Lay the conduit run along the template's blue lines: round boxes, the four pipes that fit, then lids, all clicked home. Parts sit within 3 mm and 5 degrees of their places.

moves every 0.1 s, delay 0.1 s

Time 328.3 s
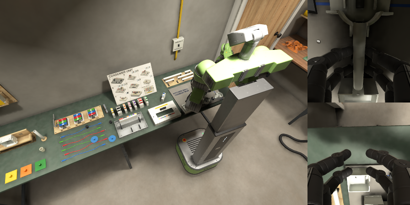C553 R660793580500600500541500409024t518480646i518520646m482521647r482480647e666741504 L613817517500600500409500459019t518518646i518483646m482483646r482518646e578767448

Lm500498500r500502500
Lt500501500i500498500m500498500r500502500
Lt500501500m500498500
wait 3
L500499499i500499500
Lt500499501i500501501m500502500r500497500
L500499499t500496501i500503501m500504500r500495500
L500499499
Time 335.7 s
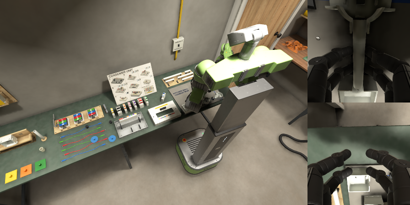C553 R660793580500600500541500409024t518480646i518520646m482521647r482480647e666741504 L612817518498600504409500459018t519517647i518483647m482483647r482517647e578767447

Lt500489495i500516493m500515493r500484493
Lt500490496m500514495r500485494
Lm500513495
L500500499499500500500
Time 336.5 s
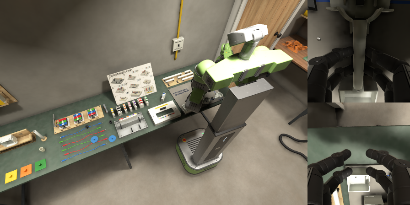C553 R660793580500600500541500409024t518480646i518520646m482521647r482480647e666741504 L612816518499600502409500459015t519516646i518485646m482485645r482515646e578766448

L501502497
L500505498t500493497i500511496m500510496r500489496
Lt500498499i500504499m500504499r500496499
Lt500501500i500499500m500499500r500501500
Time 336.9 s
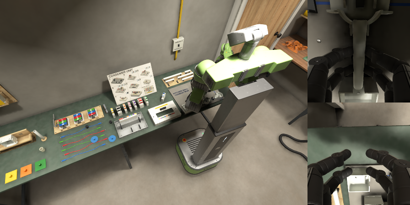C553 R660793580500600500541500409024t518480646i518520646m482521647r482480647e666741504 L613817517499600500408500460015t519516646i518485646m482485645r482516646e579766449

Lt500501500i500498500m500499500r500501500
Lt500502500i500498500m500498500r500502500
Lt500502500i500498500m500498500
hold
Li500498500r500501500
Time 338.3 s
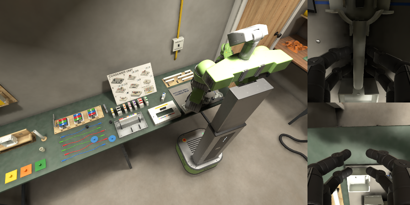C553 R660793580500600500541500409024t518480646i518520646m482521647r482480647e666741504 L613817517499600500408500460025t519521647i518480646m482479647r482521647e579766449

L500498499t500495500i500504500r500495500
Lt500496500i500505500m500505500r500495500
Lt500497498i500504498m500504498r500496498
Lt500493497i500509496m500510496r500489496
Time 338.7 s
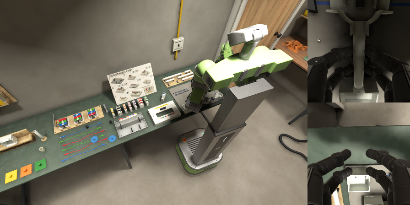C553 R660793580500600500541500409024t518480646i518520646m482521647r482480647e666741504 L613817517499600500408500460018t519516647i518483647m482484647r482517647e579766449

Lt500489495i500515494m500516493r500484493
Li500515494m500516493r500484493
hold
L500500499
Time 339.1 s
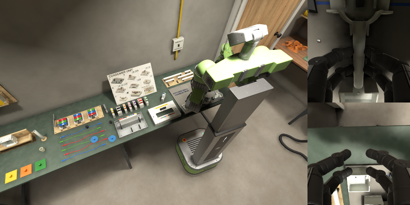C553 R660793580500600500541500409024t518480646i518520646m482521647r482480647e666741504 L613817517499600500408499460014t519515646i518485646m482485646r482515646e579766449

hold
L500498499502500500500
L500497499504499501500
L499497500
L499499501
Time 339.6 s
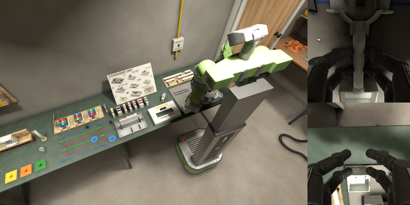C553 R660793580500600500541500409024t518480646i518520646m482521647r482480647e666741504 L613816517499600503409500459014t519515646i518485646m482485646r482515646e578766448

L499502501
L500504500t500493497i500510496m500511495r500489495
L500504499t500497499i500504499m500504499r500496499
Lt500501500i500499500m500499500r500500501
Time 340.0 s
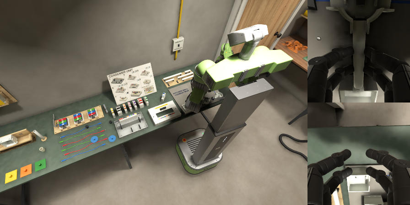C553 R660793580500600500541500409024t518480646i518520646m482521647r482480647e666741504 L612816518498600504409500459014t519515646i518485646m482485646r482516646e578767448

Lt500501500m500499500r500501500
Lt500502500i500498500m500498500r500501500
Lt500502500i500498500m500498500r500502499
Lt500502500i500497500m500497500
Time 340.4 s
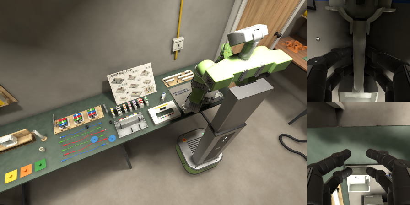C553 R659793580500600500541500409024t518480646i518520646m482521647r482480647e666741504 L612817518498600504409500459018t519517646i518483646m482484646r482518646e578767448

Li500498500m500498500
Lt500501500m500498500r500502500
Lt500501500i500499500m500498500
Li500499501r500501501
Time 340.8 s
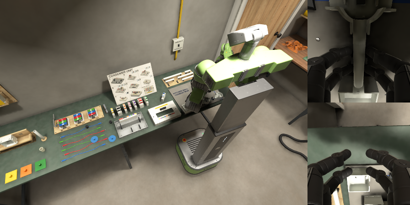C553 R660793580500600500541500409024t518480646i518520646m482521647r482480647e667741504 L612817518498600504409500459023t519519646i518481646m482481646r482520646e578767448

Lr500501501
Lt500501501i500499501
L500499499
L500494498t500501500
L500489498t500497500i500503500m500502501r500497500
L500487498499500499500t500494500i500506500m500504501r500495500
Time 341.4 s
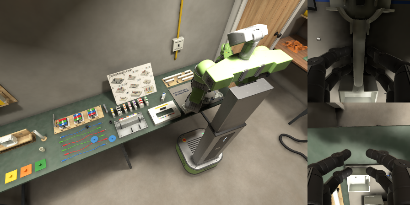C553 R660793580500600500541500409024t518480646i518520646m482521647r482480647e666741504 L612816517498600504409500459026t519521647i518479647m482480646r482521647e578767448

L500489498497500499500t500495500r500495500e502497505
L500493498497500499500t500495500i500506500m500506500r500495500e502498505
L499496499t500494500i500506500m500506500r500495500e501499503
Li500506500m500506500r500495500
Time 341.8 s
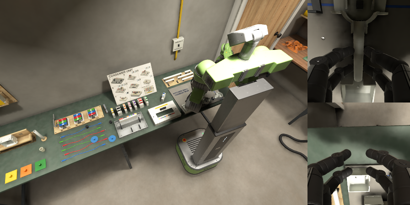C553 R660793580500600500541500409024t518480646i518520646m482521647r482480647e666741504 L613812517500600501409500459013t519515647i518486647m482484647r482516647e579765449

L500499499t500495500i500506500m500506500r500495500
Lt500494500i500506500m500506500r500495500
L500500499i500506500m500506500r500495500
L499501499t500495500m500506500r500495500
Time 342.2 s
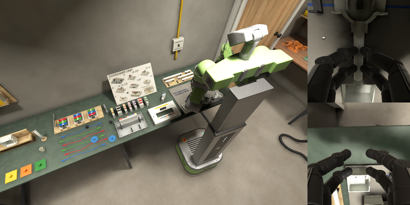C553 R660793580500600500541500409024t518480646i518520646m482521647r482480647e666741504 L613812517500600500409500459000t519508647i518492647m482491647r482510647e579765449

L499501499t500499499i500502499m500502499
L500503499t500494498i500508497m500507497r500494498
L500505499m500506497
L500506499t500494498i500508497m500507497r500494497
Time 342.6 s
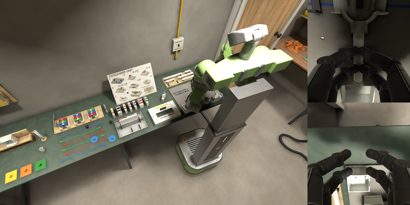C553 R660793580500600500541500409024t518480646i518520646m482521647r482480647e666741504 L612813517500600500409500459000t519506647i518494647m482494647r482507647e579765449

L499508498
L499511498
L498513498t500491496i500512495m500511495r500489495
L498515498
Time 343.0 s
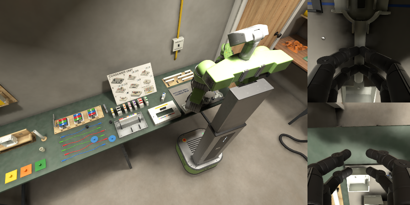C553 R660793579500600500541500409024t518480646i518520646m482521647r482480647e666741504 L613813517500600501409501459000t519506647i518495646m482495646r482508646e579766449

L498516498t500492496i500510496m500509496r500491496
hold
Lr500490497
L498516498i500510497
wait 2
L498512498
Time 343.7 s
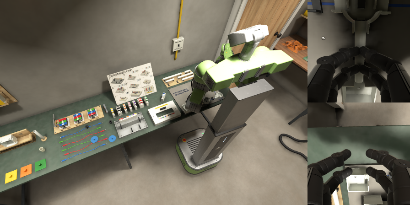C553 R660793579500600500541500409024t518480646i518520646m482521647r482480647e666741504 L613813517500600501409501459000t519507647i518495646m482495646r482508646e579766449

L499508499t500492497m500508497r500490497
L499504499t500497498i500504498m500502498r500496498
L500501499t500507500i500493500m500492500r500505500
Lt500513499i500485500m500485500r500512500
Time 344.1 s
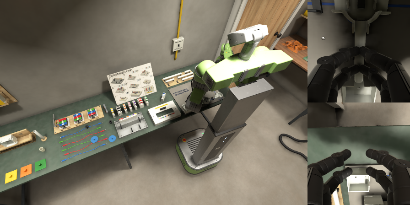C553 R660793580500600500541500409024t518480646i518520646m482521647r482480647e666741504 L613813517500600500409500459000t519507647i518495646m482495646r482508646e579766450

L500502499t500513500i500485501m500485501r500513501
L499504499r500511501
L499505498r500505500
L499506498r500501500
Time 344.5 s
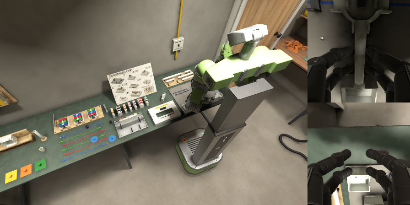C553 R660793580500600500541500409024t518480646i518520646m482521647r482480647e666741504 L613815517500600500409500459024t519520647i518480647m482480647r482520647e579766449

L499508498
L499506498
L499504498
hold
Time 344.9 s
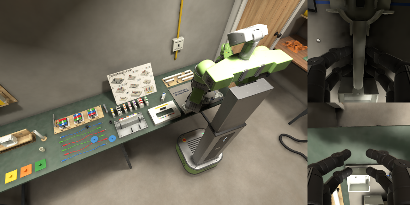C553 R660793580500600500541500409024t518480646i518520646m482521647r482480647e666741504 L612817517500600500409500459025t519521647i518480647m482479647r482520646e579767449

L500501499
hold
Lt500495500i500506500m500505500r500495500
hold
Lt500495500m500505500
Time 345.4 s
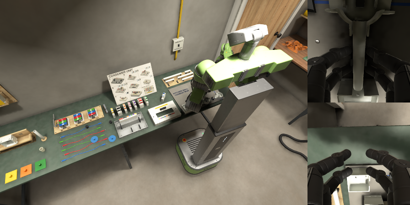C553 R660793580500600500541500409024t518480646i518520646m482521647r482480647e666741504 L612818517500600500409500459021t519518647i518481647m482481647r482519647e578767449

Lt500495500i500506500m500505500r500495500
Lt500498499i500504498m500502499r500498499
Lt500496498i500507497m500506498r500495498
L500499499r500495498
L500498499m500505498
L499496499i500506498
L499494499
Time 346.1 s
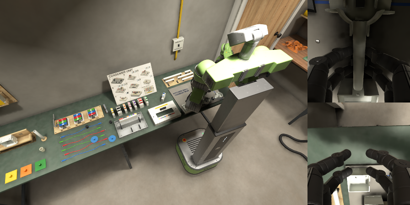C553 R660793580500600500541500409024t518480646i518520646m482521647r482480647e666741504 L613818517500600500409500459016t519516647i518484647m482484647r482516647e578767449

L500492499
L500491499
L500494499
L499498498m500503499
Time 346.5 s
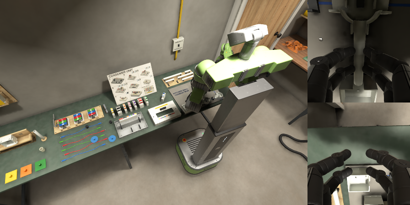C553 R660793580500600500541500409024t518480646i518520646m482521647r482480647e667741504 L613815517500600501409500459010t519514645i518488646m482487645r482513646e579766449

Lt500499500i500503499r500498499
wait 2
Lt500499500r500499500
Lm500501500
R492500499 L500497499t500501500i500501499m500500501r500501500
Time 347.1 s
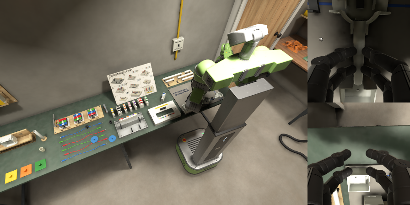C553 R660793580500600500541500409024t518480646i518520646m482521647r482480647e666741504 L612814517500600500409500459007t519512645i518489645m482489645r482511645e579766449

R481502500e495507504 L500494499t500505501i500496501m500496501r500505501e500498501
R466505502e496505503 L499491499t500508501i500491501m500492501r500508501e501499502
R452507503 L499490499t500507501i500490502m500491501r500508502
R444507503 L499486500r500506501
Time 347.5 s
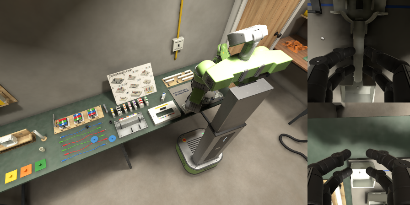C553 R649795580500600500541500409024t518480646i518520646m482521647r482480647e664742505 L612812517500600501409500459017t519517646i518485646m482484646r482516646e579766449

R443508503 L497484501500499500500
R444509503 L487485508500492500500
R444509503 L474488516500484500500
R444508503 L463492523500478500500
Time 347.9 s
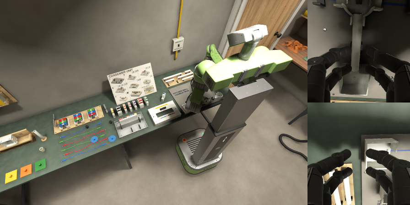C553 R625799582501600499541499409024t518480646i518520646m482521647r482480647e656744511 L609806520500600501412500452024t519520647i518480647m482480646r482520646e579763450

R443508503 L458495527500475500500
R443509504 L457498528500474500500
R444510504 L456500528500473501500
R447511503 L456500528501473501500
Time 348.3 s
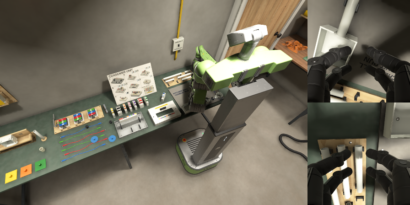C553 R600803583501600499541499409024t518480646i518520646m482521647r482480647e644744518 L590804531500600500436500423024t519520647i518480647m482480646r482520646e579760456

R451511503 L457500528501473501500
R463510502 L457501528501474501500
R478509501 L457501528501474501500
R491506500501500501500 L457501528501473501500
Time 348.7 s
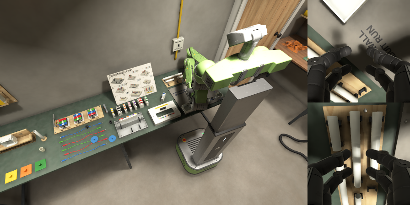C553 R582808585501600499541499409024t518480646i518520646m482521647r482480647e631742525 L571805543500600500470500404024t519520647i518480647m482480646r482520646e576758466

R498502499 L458501528500473501500
L458501528501474501500
L458502528501474501500
L460504527501475501500
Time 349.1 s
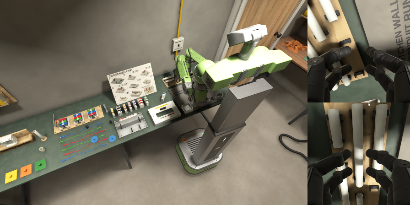C553 R580809585500600500541500409024t518480646i518520646m482521647r482480647e630742525 L552806555500600499510499400024t519520647i518480647m482480646r482520646e569754479

L464504524501477501500
L473505518501483501500
L484505511501490501500
L494504504501496501500
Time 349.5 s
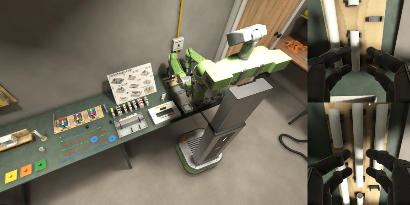C553 R580809585500600500541500409024t518480646i518520646m482521647r482480647e630742525 L538808565500600499539499408024t519520647i518480647m482480646r482520646e562750491

hold
hold
hold
hold
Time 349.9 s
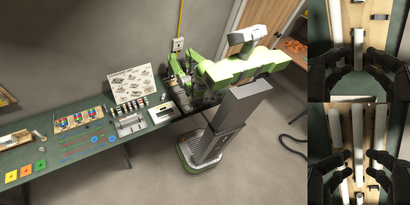C553 R580809585500600500541500409024t518480646i518520646m482521647r482480647e630742525 L537809565499600499540500409024t519520647i518480647m482480646r482520646e561750492

hold
L501499500
L502499500
hold
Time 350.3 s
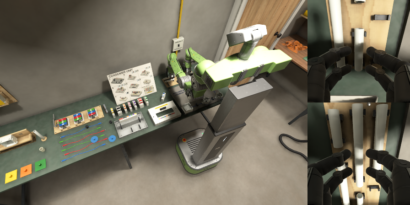C553 R580809585500600500541500409024t518480646i518520646m482521647r482480647e630742525 L537809565499600499540500408024t519520647i518480647m482480646r482520646e561750492

hold
R501505499e498495503 Le499494501
R501511499e498497503
R501515500e498503503 Le499497502
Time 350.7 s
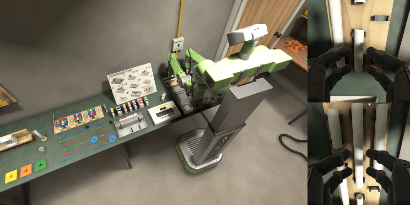C553 R580810585500600500541500409024t518480646i518520646m482521647r482480647e630741525 L537809566499600499540500408024t519520647i518480647m482480646r482520646e561749492

R500517500
R500515499
R501512498t500502500i500498500m500497500r500503500
R501507499t500505500i500496500m500495500r500505500
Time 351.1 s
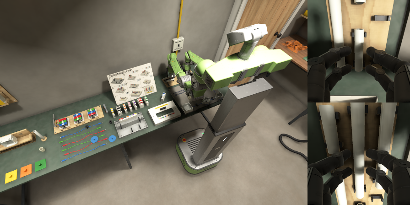C553 R580818585500600500541500409024t518480646i518520646m482521647r482480647e629743526 L537809566499600499540500408024t519520647i518480647m482480646r482520646e561748492

R501503499m500495500
Rt500504500i500496500m500495500r500504500
Rt500501499i500498499m500497499r500503499
Rt500506497i500492497m500491496r500509496
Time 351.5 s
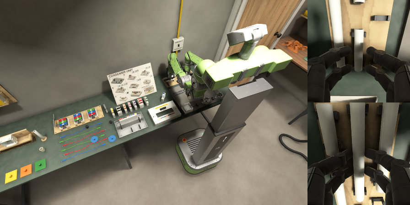C553 R580819585500600500541500409017t518484647i518517646m482517647r482483647e629744526 L537809565499600499540500408024t519520647i518480647m482480646r482520646e561748492

Rt500510496i500486495m500485494r500515494
Rt500511496i500485494m500484493r500516493
R501500499m500485494
hold
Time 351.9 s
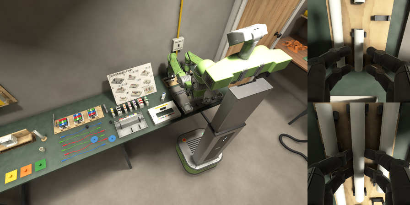C553 R580819585500600500541500409015t518485646i518515646m482515646r482485646e629744526 L537809566499600499540500408024t519520647i518480647m482480646r482520646e561748492

R501497499
R502488498
R505478496500502500500
R517470489500510500500
R531469480500517500500
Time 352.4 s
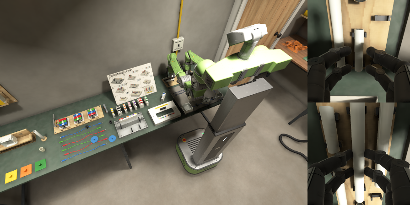C553 R581815584500600500540500408015t518485646i518515646m482515646r482485646e630743525 L537809566499600499540500408024t519520647i518480647m482480646r482520646e561748492

R541475473500523500500
R546483470499526500500
R548489469499528499500
R547492468499529499500
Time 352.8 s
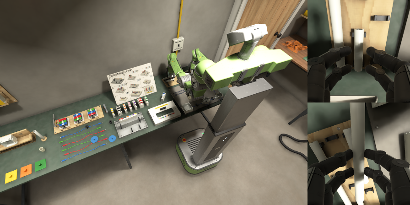C553 R596804574499600501510501401015t518485646i518515646m482515646r482485646e643748512 L537809565499600499540500408024t519520647i518480647m482480646r482520646e561748492

R546495467499530499500
R546498467499532499500
R545501466499533499500
R543503466499533499500
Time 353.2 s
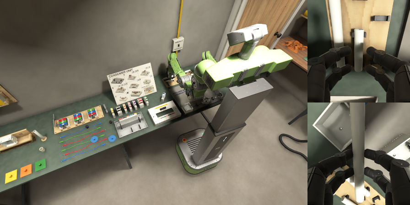C553 R616802561499600501467501406015t518485646i518515646m482515646r482485646e657753496 L537809566499600499540500408024t519520647i518480647m482480646r482520646e561748492

R541505466499534499500
R538507467498534499500
R535509469499531499500
R531510473499527499500
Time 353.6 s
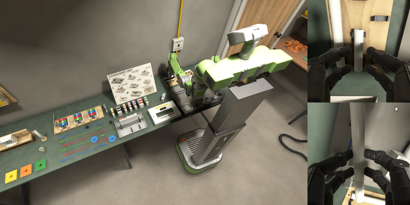C553 R633803547499600500426500433015t518485646i518515646m482515646r482485646e668757480 L537809565499600499540500408024t519520647i518480647m482480646r482520646e561748492

R522511480499520500500
R512509489499512500500
R505505495
R502502498500501499500
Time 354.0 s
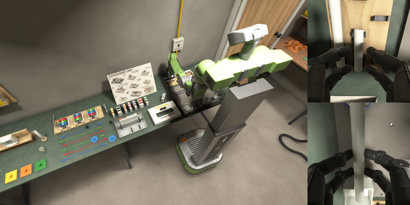C553 R643807539499600500409499458015t518485646i518515646m482515646r482485646e673760469 L537809565499600499540500408024t519520647i518480647m482480646r482520646e561748492

hold
hold
R499506499
R498513499
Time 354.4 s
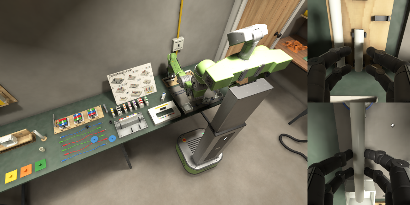C553 R643808539500600500409500459015t518485646i518515646m482515646r482485646e673760469 L537809566499600499540500408024t519520647i518480647m482480646r482520646e561748492

R499516500e500502500
R500515500e500502499
R500513499
R500509499t500508497i500489496m500489496r500511496
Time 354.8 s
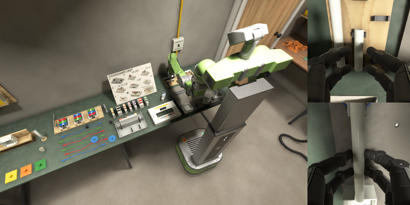C553 R643814539500600500409500459015t518485646i518515646m482515646r482485646e673761469 L537809566499600499540500408024t519520647i518480647m482480646r482520646e561748492

R500504499t500503499i500496499m500496499r500504499
Rt500499500i500501500m500501500r500499500
Rt500499500i500501500m500501500r500499500
Rt500498500i500502500m500502500r500498500
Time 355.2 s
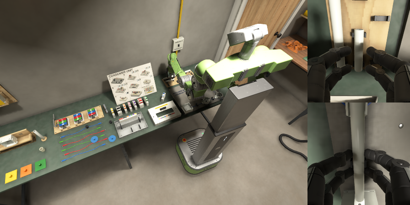C553 R643817539500600500409500459016t518484646i518516646m482516646r482484646e673762468 L537809566499600499540500408024t519520647i518480647m482480646r482520646e561748492

Rt500498500i500502500m500502500r500498500
Ri500502500
Ri500501500
Rt500499500i500501500m500502500r500499500
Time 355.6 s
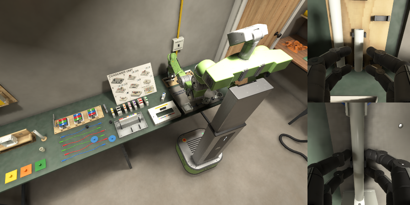C553 R643817539500600500409500459021t518481646i518518646m482518646r482481646e673762468 L537809566499600499540500408024t519520647i518480647m482480646r482520646e561748492

Rt500498500i500502500m500502500r500498500
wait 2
Rm500501500
R500498499
R501494499
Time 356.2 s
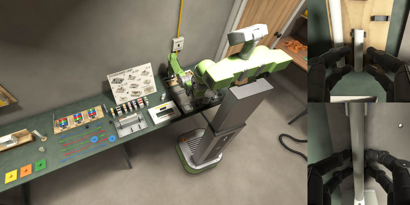C553 R643817539500600500409500459025t518479646i518521646m482521646r482479646e673762468 L537809566499600499540500408024t519520647i518480647m482480646r482520646e561748492

R501489499t500502500i500499500m500497500r500502500
R501487498t500504500i500496500m500495500r500505500
R501489498t500504500
R501493499t500504500m500495500r500505500
